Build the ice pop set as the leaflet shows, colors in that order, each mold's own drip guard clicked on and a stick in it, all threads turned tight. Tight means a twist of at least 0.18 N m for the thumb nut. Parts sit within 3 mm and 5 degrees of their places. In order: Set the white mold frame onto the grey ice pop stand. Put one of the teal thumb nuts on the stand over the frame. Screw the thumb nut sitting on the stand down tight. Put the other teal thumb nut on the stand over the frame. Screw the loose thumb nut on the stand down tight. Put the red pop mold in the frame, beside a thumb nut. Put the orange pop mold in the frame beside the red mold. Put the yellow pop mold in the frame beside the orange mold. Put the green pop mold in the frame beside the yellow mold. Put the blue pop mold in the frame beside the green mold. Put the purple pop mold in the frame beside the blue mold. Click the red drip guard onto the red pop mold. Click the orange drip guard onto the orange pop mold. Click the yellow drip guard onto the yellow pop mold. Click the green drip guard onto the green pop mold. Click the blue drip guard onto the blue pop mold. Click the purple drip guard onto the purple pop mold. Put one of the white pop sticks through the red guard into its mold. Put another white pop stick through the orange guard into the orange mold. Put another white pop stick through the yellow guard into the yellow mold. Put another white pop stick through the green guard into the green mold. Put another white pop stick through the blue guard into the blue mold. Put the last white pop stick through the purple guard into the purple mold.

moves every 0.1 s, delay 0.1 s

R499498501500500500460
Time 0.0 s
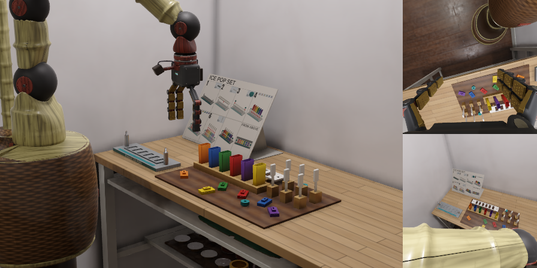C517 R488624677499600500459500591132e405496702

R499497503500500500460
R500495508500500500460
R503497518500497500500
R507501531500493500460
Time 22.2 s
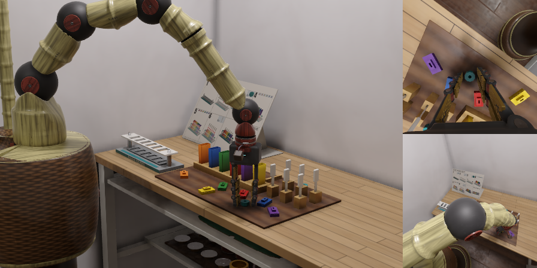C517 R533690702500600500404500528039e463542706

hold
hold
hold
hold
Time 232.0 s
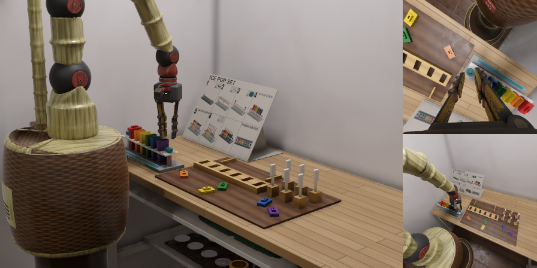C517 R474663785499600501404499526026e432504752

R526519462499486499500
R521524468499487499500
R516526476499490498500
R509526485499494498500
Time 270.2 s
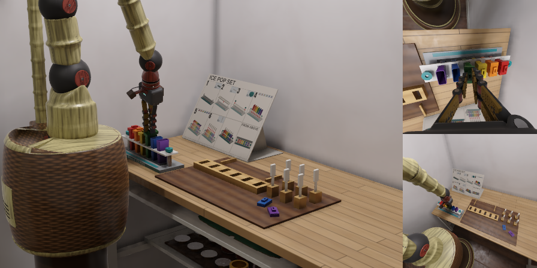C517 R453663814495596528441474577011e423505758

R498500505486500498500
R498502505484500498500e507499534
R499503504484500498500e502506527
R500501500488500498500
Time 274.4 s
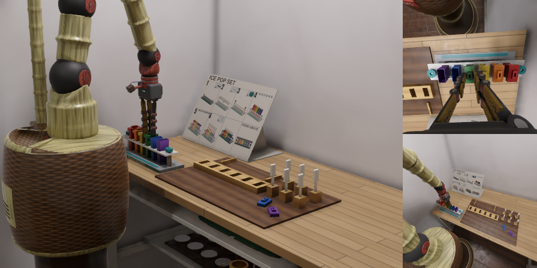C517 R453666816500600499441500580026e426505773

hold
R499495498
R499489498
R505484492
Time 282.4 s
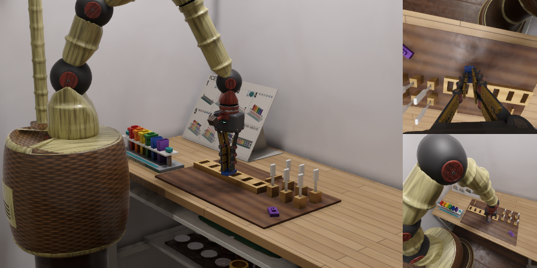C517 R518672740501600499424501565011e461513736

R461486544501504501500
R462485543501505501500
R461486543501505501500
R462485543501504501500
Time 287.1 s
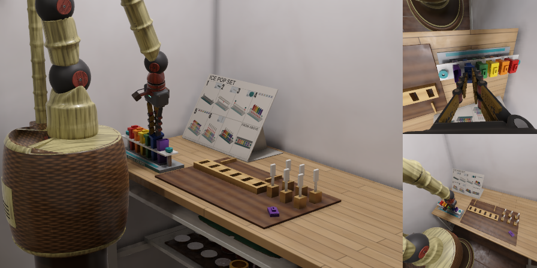C517 R459663805496595530442473577011e423506750

R500499502
R500499503498500500500
R499499503494500500500
R499500504489500499500
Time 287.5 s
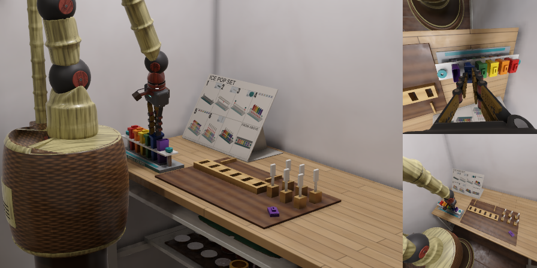C517 R459663806496596527442476578011e425505753

R498501505485500498500
R498502506484500498500
R499502504485500497500
R499501500489500498500
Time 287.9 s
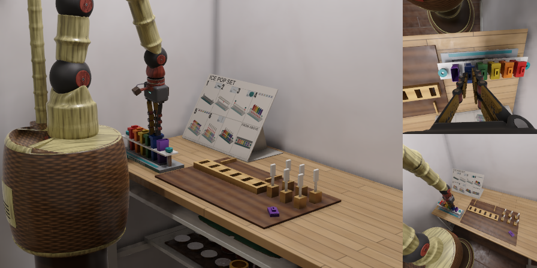C517 R459665809499600505441495581011e429502766

R499500498494500498500
R499500497
R500500497499500500500
hold
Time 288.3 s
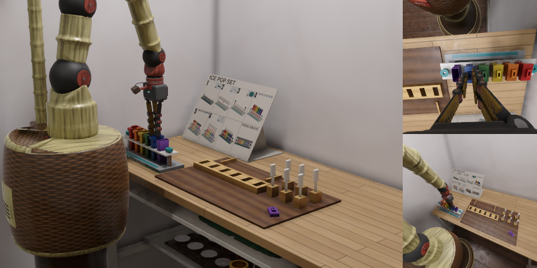C517 R458665808500600500441500581011e429503769

hold
R499498500
R499499499
R499502498
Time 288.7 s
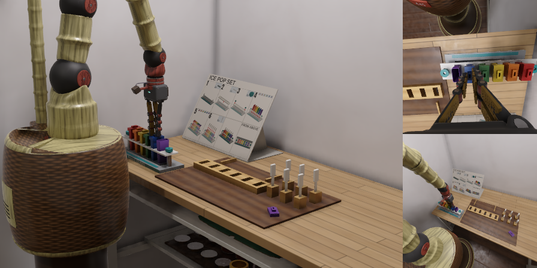C517 R459665808500600499441501581011e429503769

R499505497
R498507497
R498508497
R498509497
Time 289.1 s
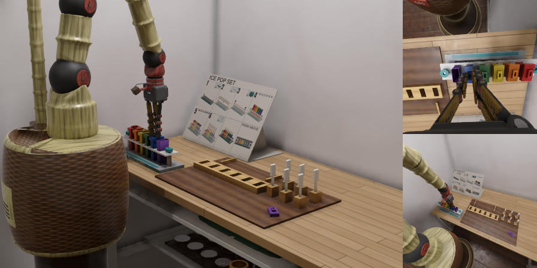C517 R458666808500600500441500581011e429504770

R498509497
hold
R498507497
R498505497
R499502498
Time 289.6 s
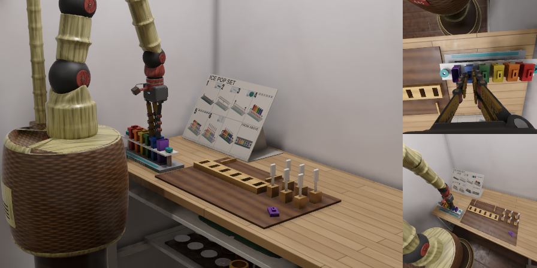C517 R458666808500600500441500581011e429504770

R499500498
R499499498
hold
hold
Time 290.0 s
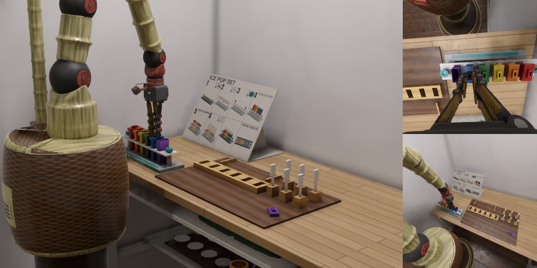C517 R459666808500600499441501581011e429503770

R499499498500500500515
hold
hold
hold
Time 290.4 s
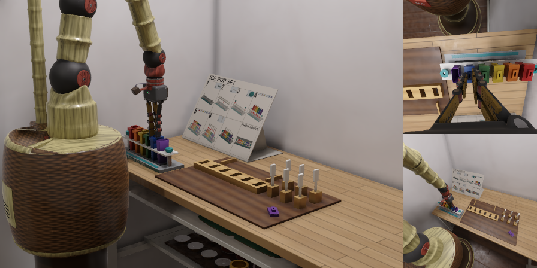C517 R458666808500600499441501581012e429503770

hold
hold
hold
hold
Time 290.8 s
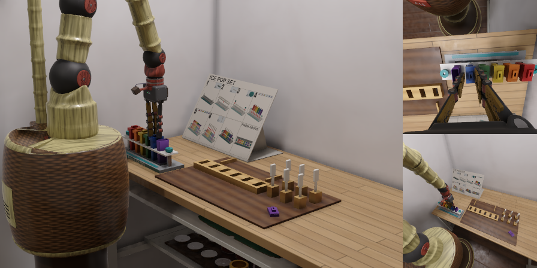C517 R458666808500600499441501581026e429503770

R500495499
R500490498
R504484493
R512482482500498500500
R522484471500495500500
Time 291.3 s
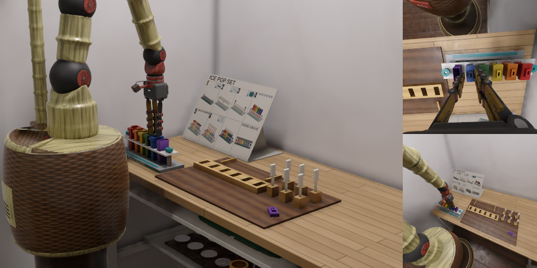C517 R459662807500600499441501581026e428501765

R529491461500492500500
R534498456500490500500
R536503453499489499500
R536506452499488499500
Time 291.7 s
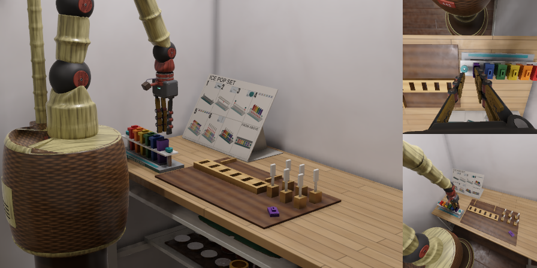C517 R472659791499600500432499573026e433499756

R536507452499488499500
R536507452499488499500
R537507451499488499500
R537507451499487499500
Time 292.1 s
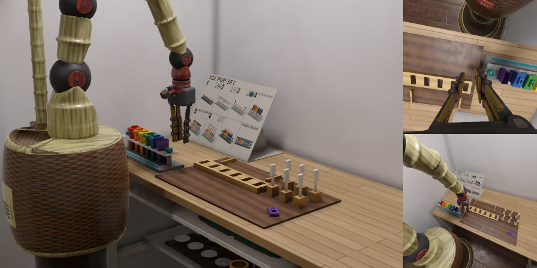C517 R486662773499600501421499561026e442502748

R537507451499487499500
R537507452499488498500
R536507451498488498500
R536507451498488499500
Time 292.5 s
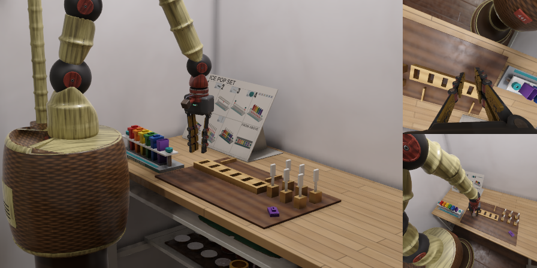C517 R501666753500600501411499546026e452506739

R536507452499487499503
R537508452499487499500
R537507452499488499500
R536507452498488499500
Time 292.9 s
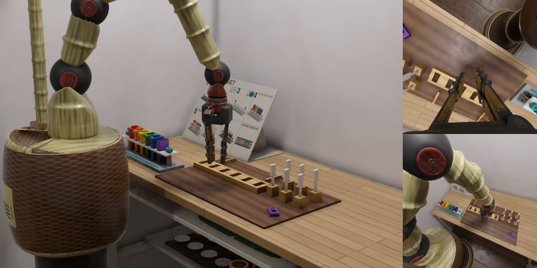C517 R516669734499600501405499530026e462511729

R536507453499488499500
R536507453499488499500
R537507453499488499500
R536507454499487499500
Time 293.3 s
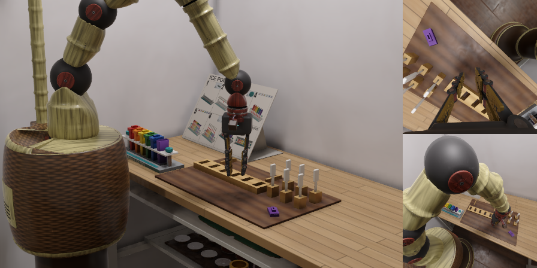C517 R531672715499600501401499514029e471519719

R535507455499488499500
R533507457499489499500
R530508461499491499500
R525509468499494499500
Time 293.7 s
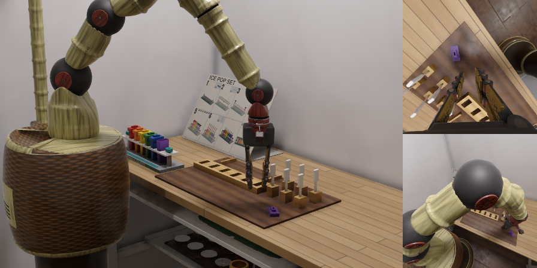C517 R545676697499600501400499497029e479528709

R520508475499497499500
R513508483
R507506490499499499500
R502504496
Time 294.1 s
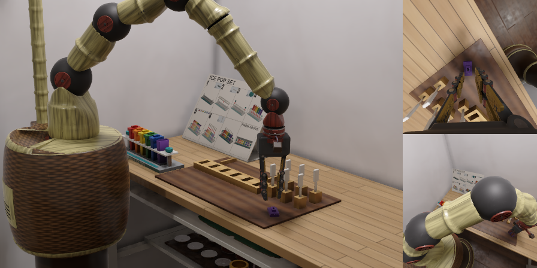C517 R553680687499600501400499493029e483534705

R500501499499500499500
hold
hold
hold
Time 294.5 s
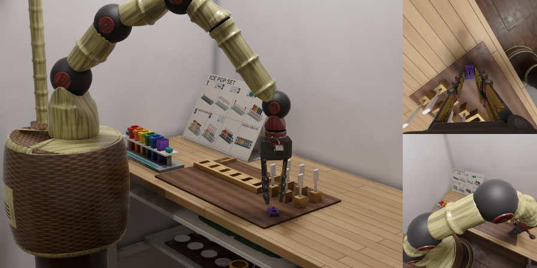C517 R553681686500600500400500493029e484534705

hold
hold
R499498502
R498498502
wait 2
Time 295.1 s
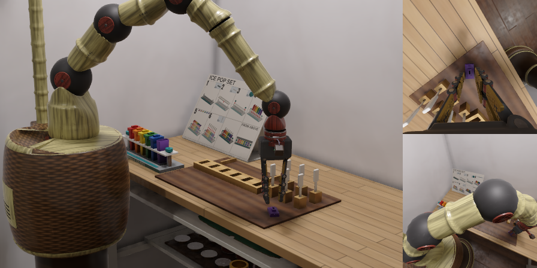C517 R553681687500600500400500493029e484534705

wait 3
R499498501
hold
hold
R499502501500500500495
R499507501
R499513501
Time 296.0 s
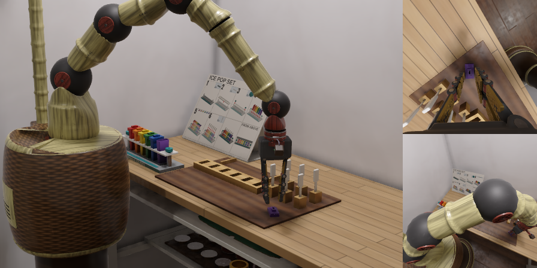C517 R553682687500600500400500493029e484535705

R500515501
R499512501
R499506500
R499501500500501499500
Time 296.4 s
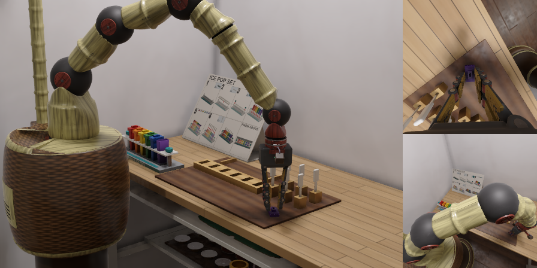C517 R553688687499600500400499493024e487539704

R499499500
hold
hold
R499498500499500500482
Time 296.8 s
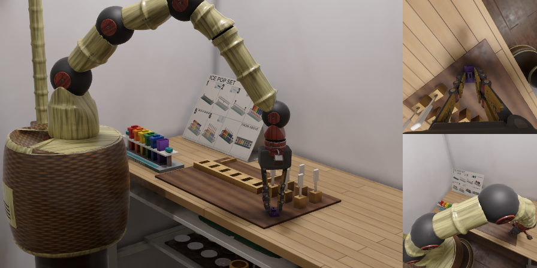C517 R553689687500600500400500494024e487539704

hold
R499498501500500500500
hold
hold
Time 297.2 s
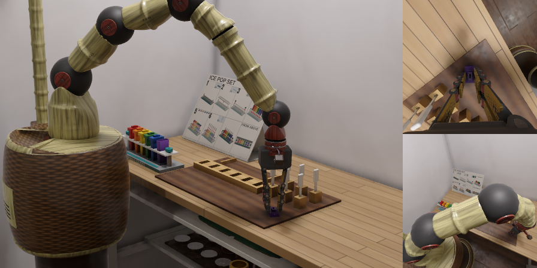C517 R553689687500600500400500494017e487539704

hold
hold
hold
hold
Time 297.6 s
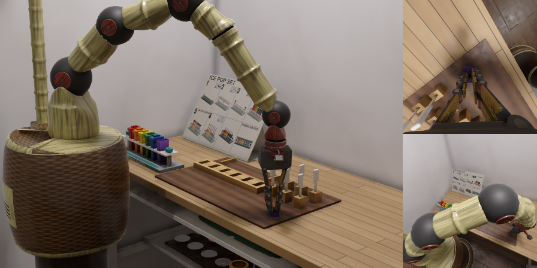C517 R553689687500600500400500494011e487539704

hold
R498496501
R498491501
R494486506
R487483515500501500500
